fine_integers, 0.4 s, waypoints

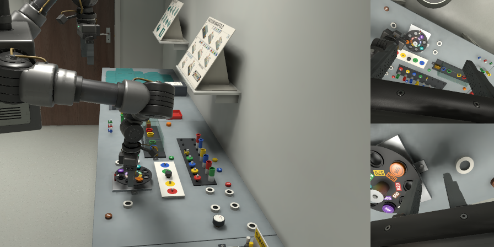R 431 -115 71, 1 0 -100, -38 -92 -1, 38. L 313 53 503, 0 0 -100, 0 100 0, 110. Base. Camera 88 -1243 808, 40 83 -39, 91 -41 7
43137,-11474,7076,-30750,6157,-138,3765,31257,5326,50296,7,-31411,35,11000,0,0,0

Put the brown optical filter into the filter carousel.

33579,-20128,5194,-29163,11533,-54,3765,31247,5225,50298,0,-31413,9,11000,-11,-1,1
